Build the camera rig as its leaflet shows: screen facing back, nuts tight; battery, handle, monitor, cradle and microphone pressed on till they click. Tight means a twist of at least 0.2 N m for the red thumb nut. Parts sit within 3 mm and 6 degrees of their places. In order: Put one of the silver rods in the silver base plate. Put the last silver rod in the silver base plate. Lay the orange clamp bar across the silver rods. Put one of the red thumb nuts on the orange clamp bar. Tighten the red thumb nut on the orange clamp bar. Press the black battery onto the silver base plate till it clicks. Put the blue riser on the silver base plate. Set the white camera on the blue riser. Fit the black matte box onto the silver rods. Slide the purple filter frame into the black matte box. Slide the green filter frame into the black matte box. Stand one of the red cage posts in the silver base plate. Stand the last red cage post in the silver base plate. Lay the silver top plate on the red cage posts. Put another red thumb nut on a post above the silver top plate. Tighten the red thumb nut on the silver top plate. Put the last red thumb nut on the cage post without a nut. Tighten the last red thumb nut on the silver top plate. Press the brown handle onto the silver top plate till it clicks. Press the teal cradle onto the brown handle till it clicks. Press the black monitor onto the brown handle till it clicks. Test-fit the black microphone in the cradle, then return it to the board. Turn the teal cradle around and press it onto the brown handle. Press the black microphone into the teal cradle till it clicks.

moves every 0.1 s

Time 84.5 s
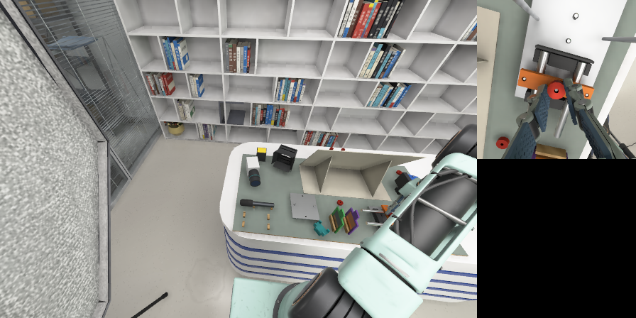C547 R667678333499600500532500405024e607557297

R501500500500549500500
R500500500500548499500
R500500500500547499500
R500500500500548500500
R500500500500547500500
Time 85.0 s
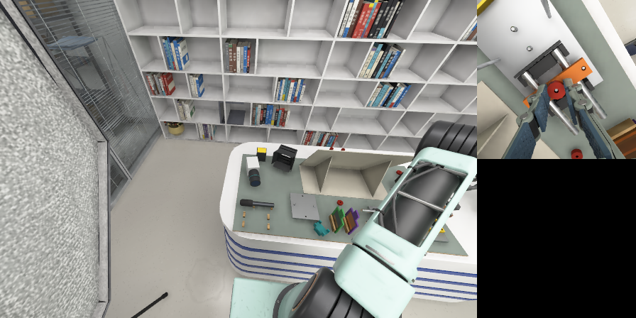C547 R668678333499600500444500417024e602558304

R500500500499548500500
R500500500499547500500
R500500499500546500500
R500500499500545499500
R500500499499546499500
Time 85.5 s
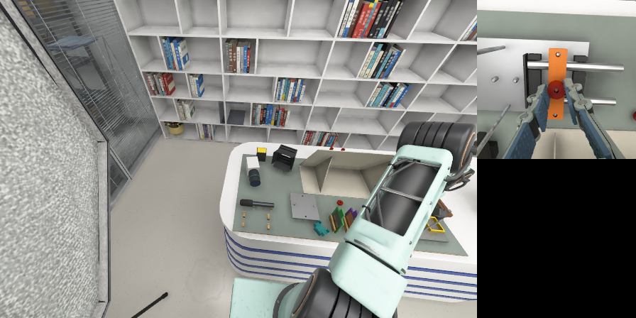C547 R668678333500600501401500490024e598561309

R500500499499547500500
R500500499500544500500
R500500500500527500500
R500500500499511500500
hold
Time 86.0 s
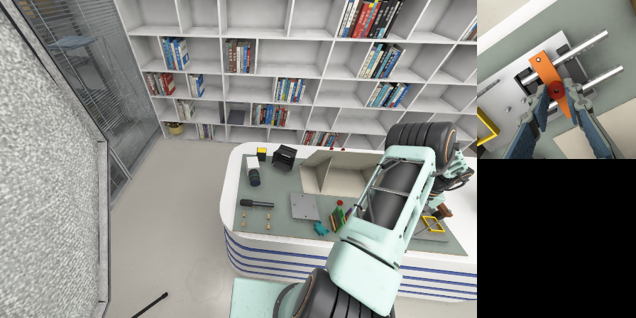C547 R668678333499600500408500539024e595563313

hold
R500500499500501499514
R499500500500501499512
hold
R500500500
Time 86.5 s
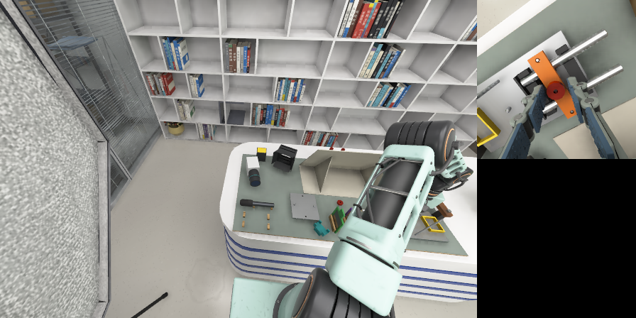C547 R668678333500600500408500540036e595563313

R501499499
R501491499500499501500
R500481500500497501500
R498468500501490500500
R494459501501482500504
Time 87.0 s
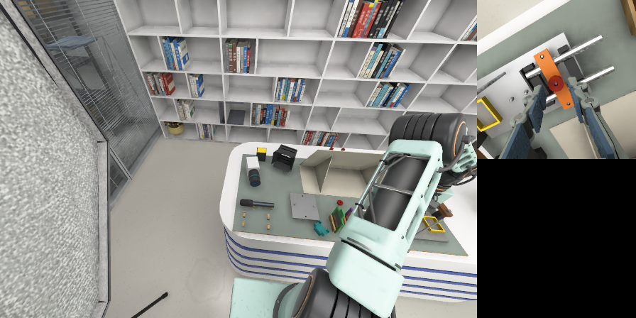C547 R667668333500600501404500530036e594558311

R486454502502475500500
R477456504502472500506
R466462505502471499500
R458472507502471499500
R452481508501472499500
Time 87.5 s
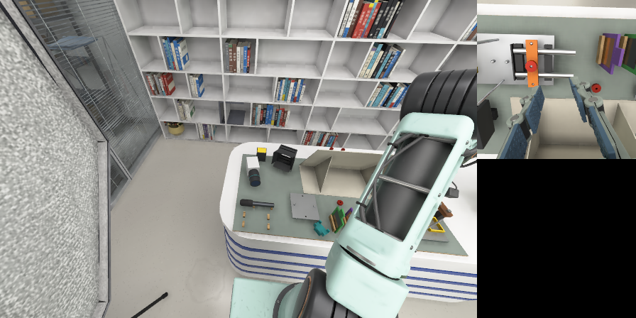C546 R650648336501600506403502477043e581536304

R450489508501475499504
R449495508501477499500
R448499508501478499500
R448500508501479499500
R449500508501479499504
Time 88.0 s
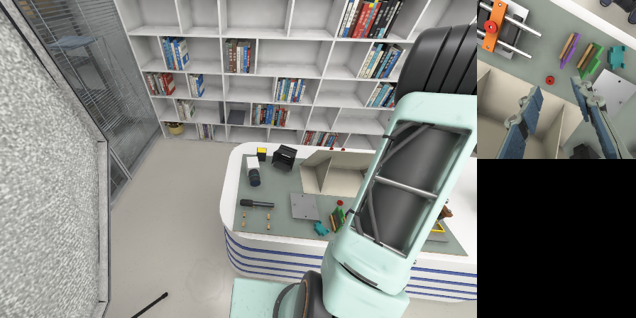C547 R622646340502600509421507439049e566522297

R448500510501478499500
R449500513501477499500
R451500516501477498500
R452500519501477498504
R452500522501476498500
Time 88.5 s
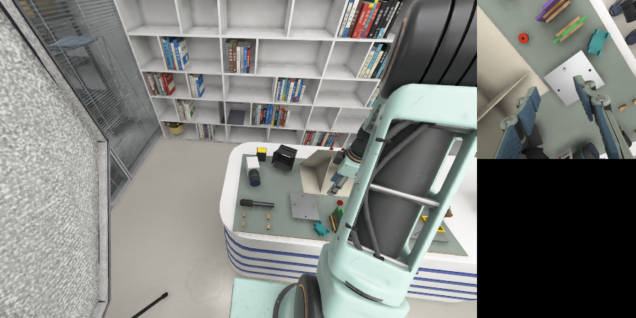C546 R595646349502599511456511411055e555516292

R455500525501476498500
R456500529502476497500
R459500533502476497505
R461500536501476497500
R465500538501476497500
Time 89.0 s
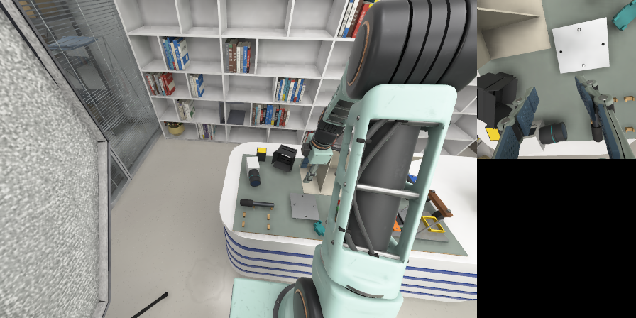C547 R572646366502599514501514401060e547517296

R467500541502476496500
R469500543502477496504
R473500544502478497500e498515520
R475500546502478497500e500517522
R479500546502479496500
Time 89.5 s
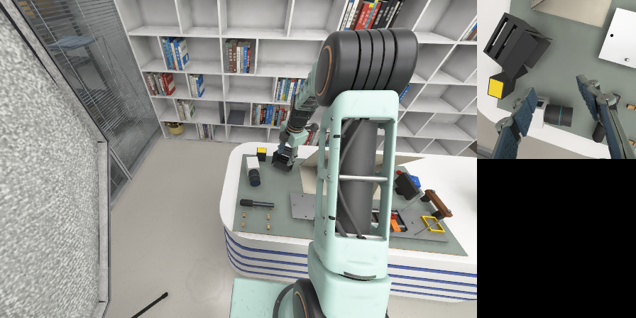C547 R557646391502599517544514411064e544526307

R479500547502479496503
R479501548502479496500
R478502548502479496500
R479506547502479495500
R480511546503477495505
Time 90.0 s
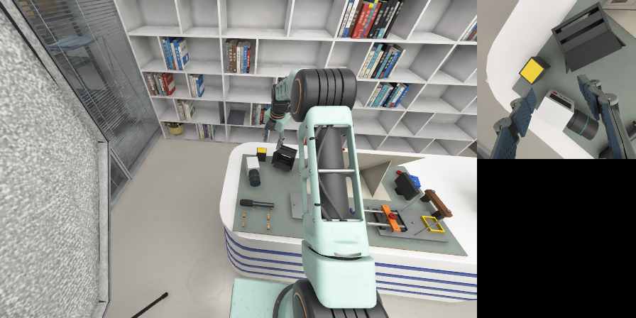C546 R545648417503598520577511437069e541542322

R482520543503474494500
R484528537503473494500
R487536528502473494500
R493538518502476494503
R497532510502482495500
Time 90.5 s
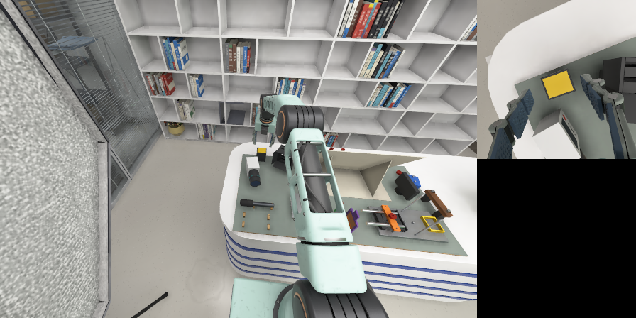C547 R539665432503597523598502480075e540566333

R500520504502489497500
R499509501
R500503500501498500500
hold
hold
